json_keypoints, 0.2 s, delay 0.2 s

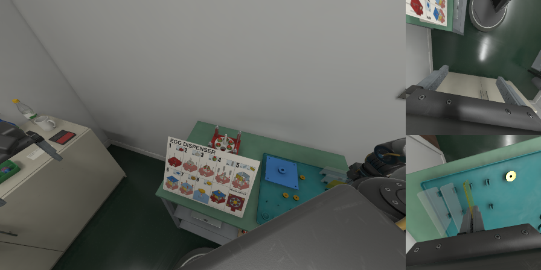R 151 -786 89, 0 0 -100, -74 67 0, 2. L 431 279 461, 0 0 -100, -71 71 0, 110. Base. Camera 125 -31 777, 63 -26 -73, -38 -93 0
{"right": {"points": [151.0, -786.7, 209.3, 159.2, -793.9, 89.3, 142.7, -778.9, 89.3]}, "left": {"points": [431.0, 278.7, 581.1, 384.7, 325.0, 461.4, 476.7, 233.1, 460.8]}, "base": [0.0, 0.0, 0.000]}

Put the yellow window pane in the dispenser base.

{"right": {"points": [174.0, -760.4, 288.1, 181.2, -766.5, 168.0, 166.3, -752.9, 168.1]}, "left": {"points": [430.3, 279.5, 580.8, 384.0, 325.6, 461.0, 476.0, 233.8, 460.6]}}
